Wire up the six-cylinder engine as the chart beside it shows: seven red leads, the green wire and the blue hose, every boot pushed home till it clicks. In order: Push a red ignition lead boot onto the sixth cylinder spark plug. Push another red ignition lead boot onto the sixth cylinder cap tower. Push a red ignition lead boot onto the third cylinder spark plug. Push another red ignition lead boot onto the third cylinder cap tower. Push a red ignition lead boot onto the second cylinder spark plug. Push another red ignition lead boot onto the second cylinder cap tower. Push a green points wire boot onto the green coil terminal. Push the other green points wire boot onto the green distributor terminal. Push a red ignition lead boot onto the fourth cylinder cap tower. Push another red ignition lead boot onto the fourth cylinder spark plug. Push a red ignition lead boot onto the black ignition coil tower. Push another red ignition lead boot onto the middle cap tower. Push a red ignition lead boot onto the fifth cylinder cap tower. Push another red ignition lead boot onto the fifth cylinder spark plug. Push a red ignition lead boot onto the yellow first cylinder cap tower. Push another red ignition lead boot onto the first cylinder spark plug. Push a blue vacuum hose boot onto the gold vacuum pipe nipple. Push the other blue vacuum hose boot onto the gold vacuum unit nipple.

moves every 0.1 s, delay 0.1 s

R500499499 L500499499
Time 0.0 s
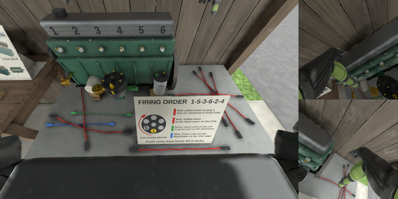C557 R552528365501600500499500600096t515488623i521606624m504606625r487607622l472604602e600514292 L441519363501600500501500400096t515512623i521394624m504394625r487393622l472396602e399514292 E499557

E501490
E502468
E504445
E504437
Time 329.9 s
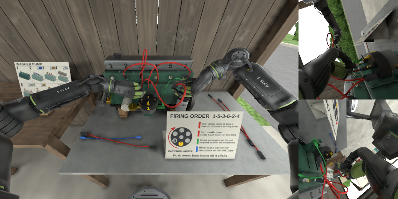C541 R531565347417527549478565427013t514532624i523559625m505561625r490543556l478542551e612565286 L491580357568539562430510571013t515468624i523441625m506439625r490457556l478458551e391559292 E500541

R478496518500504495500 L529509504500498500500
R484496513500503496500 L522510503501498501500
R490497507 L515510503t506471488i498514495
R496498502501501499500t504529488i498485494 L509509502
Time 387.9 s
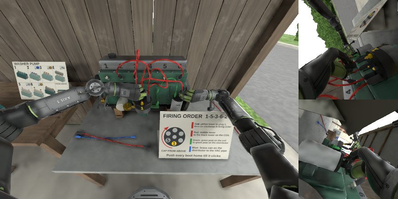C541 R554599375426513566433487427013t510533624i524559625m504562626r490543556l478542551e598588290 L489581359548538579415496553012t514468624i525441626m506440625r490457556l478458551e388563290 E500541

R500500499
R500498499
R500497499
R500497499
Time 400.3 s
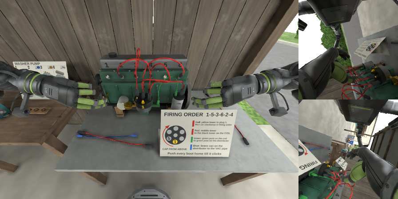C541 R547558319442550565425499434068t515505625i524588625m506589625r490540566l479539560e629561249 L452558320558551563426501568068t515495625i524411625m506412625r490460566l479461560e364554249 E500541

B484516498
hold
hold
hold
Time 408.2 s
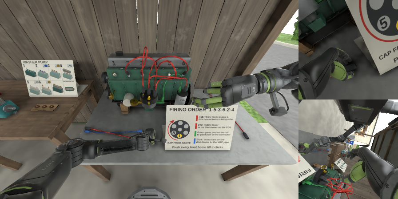C541 R548558319443550565425499434068t515505625i524588625m506589625r490540566l479539560e630561251 L506665334521598502493503400032t515477624i524430625m506430625r490459566l478461559e421606290 E500541

hold
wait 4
Lt500498500i500503500m500502500
Lt500495500i500505500m500505500
Li500505500
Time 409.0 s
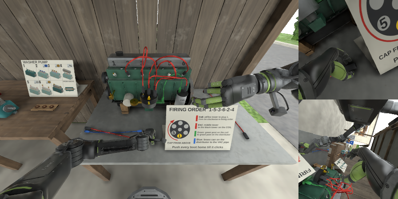C541 R548558319443550565425499434068t515505625i524588625m506589625r490540566l479539560e630561251 L506665334521598502493503400030t515476624i524431625m506431625r490459566l478461559e421606290 E500541

Lt500496500i500505500m500505500
Lt500496500i500505500m500505500
Lt500496500i500505500m500505500
Lt500496500i500506500m500505500
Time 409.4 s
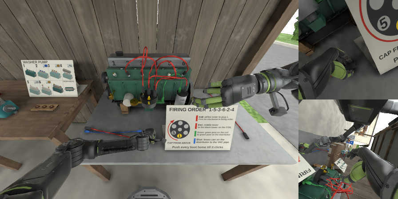C541 R548558319443550565425499434068t515505625i524588625m506589625r490540566l479539560e630561251 L506665334521598502493503400019t515471624i524438626m506437625r490459566l478461559e421606290 E500541

Lt500501500i500506500m500499500
L499500498t500494498i499502499m500502499
Lt501486496i499504498m500505498r500500497l500499498
Lt502480494i498507497m499509497l501500497
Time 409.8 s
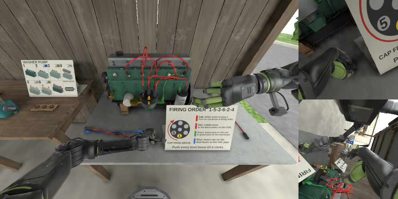C541 R548558319443550565425499434068t515505625i524588625m506589625r490540566l479539560e630561251 L506665333521598502493503400017t515470624i524440626m506437625r490459566l478461559e420606290 E500541

Li498509496m499509496r500500497l501499497
Li498510496m499510496r500500497l501499498
Lt502482494r500500497l501499498
Lm500509497r500500497l500500498
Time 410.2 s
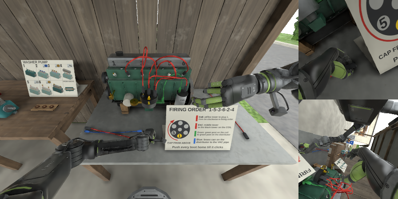C541 R548558319443550565425499434068t515505625i524588625m506589625r490540566l479539560e630561251 L506665333521598502493503400014t515469624i523440625m506439625r490459562l479460556e420606289 E500541

hold
Lm500508497r500499497l500500498
hold
hold
R498502499t500507500i499491500m500492500 L498489499502503496500t501480493m500509496r500499498l500499498
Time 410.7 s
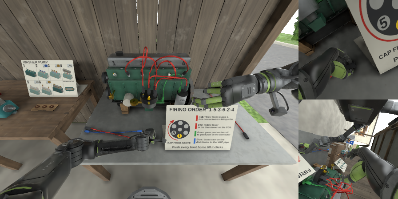C541 R548558319443550565425499434068t515505625i524588625m506589625r490540566l479539560e630561251 L506665333521598502493503400014t516469624i523440625m506439625r490459558l479460553e420606290 E500541

R496505498t500511500i499487500m500488500 L495478499504507492500t501479493i499511497
R493513496500502504500t500511500i500488500m500488500 L491467498506509489500
R489521495499504508500t500510500i500495500m500489500 L487460497506510487500m499510496r499499499l500499500
R486528495499505509500t500508500i500495500m500495500 L484455496507511486500e459478491
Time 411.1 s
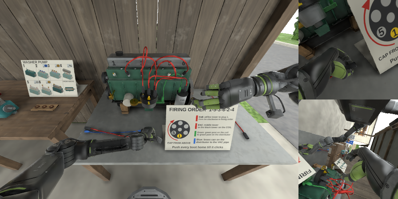C541 R546561319442548565424498435048t515515625i523577625m506578625r490540566l479539560e631561249 L505657333531595504486509401014t515469624i524441626m507439625r490458556l478459551e412604288 E500541

R484532495499505508500t500503500i500496500m500496500 L483453495507511486500e460475489
R481536496499504508500t500499500i500499500m500500501 L483452494506511486500e462475485
R479538496499504507500t500505499i500497500m500496500r500500499l500500499 L483451493506510485500e464475483
R477540496499504506500t500501500i500499500m501500500r500501500l501500500 L482450493507510485500
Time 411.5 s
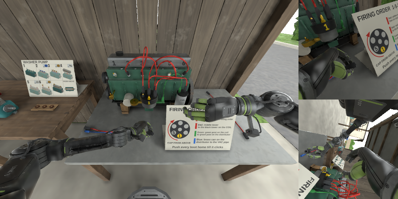C541 R540575318441542569421486440037t515520625i524572625m506572625r490540566l479539560e632561243 L499637332550586507473523406014t515469624i525441626m506439625r490457556l478458551e395594283 E500541

R475540496499503505500t500506499i500497500m500497499r500500499l500500499 L482450491506510485500
R475539497499502503500t500499500i500501500m500501500r500500501l501500500 L484450491506509485500
R473539497499501502500i500501500 L485450490506509485500
R472539498498501501500l500500501 L486450489506509485500
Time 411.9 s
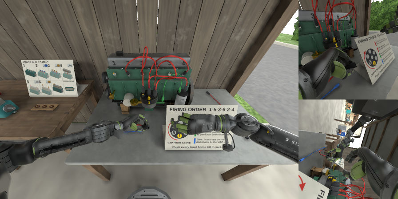C541 R530592317441538571420479444031t515524624i524570625m506570625r490540565l479539559e630571246 L492615328569572506467539414014t515469624i525441626m506439625r490457556l478458551e382583275 E500541

R472538500 L487450489506508485500
R471537501498500499500 L488450488507508484500
R470537501498500498500 L489451487507508484500
R470536502498499497500 L491451486507508484500
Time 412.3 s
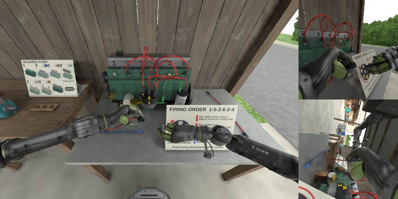C541 R517609317441539570420477445034t515522624i524571625m506571625r490540566l479539560e624585254 L487592324584554503468554422014t515469624i525441626m506439625r490457556l478458551e374574266 E500541

R469535503498499495500 L492451485507507484500
R469533504498498494500 L493452485507507484500
R469531505498497493500 L494455486507507484500
R470529506498497491500 L495458486507506484500
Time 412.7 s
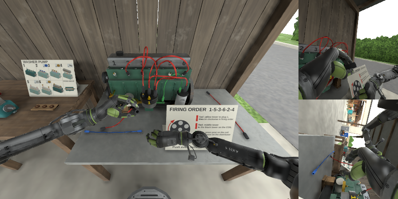C541 R504625319442545568419481444034t515522624i524571625m506571625r490540566l479539560e615593266 L484570317594533497474569432014t515469624i525441626m506439625r490457556l478458551e372573261 E500541

R471526507498497489500 L496461486508506484500e503514498
R473523508497496488500e467468555 L497465487508506484500t502478493i497511496
R477520508497495487500e466471546 L497472489508505484500
R484514507498496488500e473485528 L497481493507504486500
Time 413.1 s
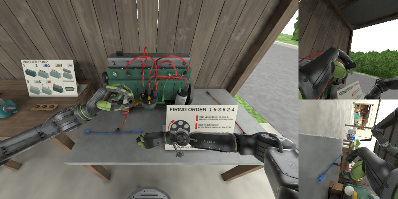C541 R491638322446555563420490441034t515522624i524572625m506571625r490540566l479539560e603586287 L482553311599511491486581443014t515469624i524441626m506439625r490457556l478458551e373577260 E500541

R490509505498497490500 L494490495506504489500
R496504503499498494500 L480495496504502494500
L465498498501501498500
L458499498
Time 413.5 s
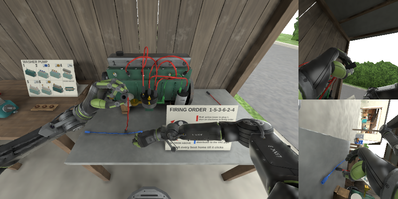C541 R486643325451564559423500437034t515522624i524571625m506571625r490540566l479539560e594582295 L477547309599496487497587450014t516469625i523440626m506440625r490457556l478458551e374580258 E500541

L459499499
L463499500500500500500
L467500500
L473500500
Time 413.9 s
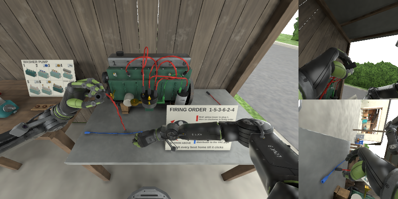C541 R486643325451564559423500437034t515522624i524571625m506571625r490540566l479539560e594582296 L460547309599496486497587450014t516469625i523440626m506440625r490457556l478458551e368568248 E500541

L478499499
L488499499
L497499499
Lt501478492m500508497
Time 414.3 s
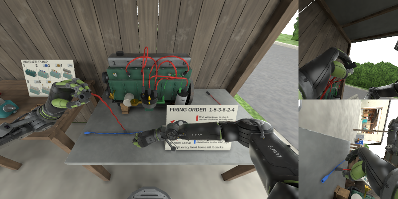C541 R486643325451564559423500437034t515522624i524571625m506571625r490540566l479539560e594582296 L450547310599496486497586450014t516469625i523440626m506440625r490457556l478458551e366561243 E500541

hold
hold
hold
L502499499
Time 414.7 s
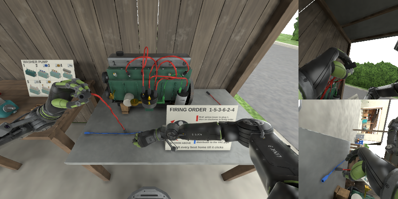C541 R486643325451564559423500437034t515522624i524571625m506571625r490540566l479539560e594582296 L450547310599496486497586450014t516469625i523440626m506439625r490457556l478458551e366561243 E500541

R501499499 L504499499
hold
hold
hold
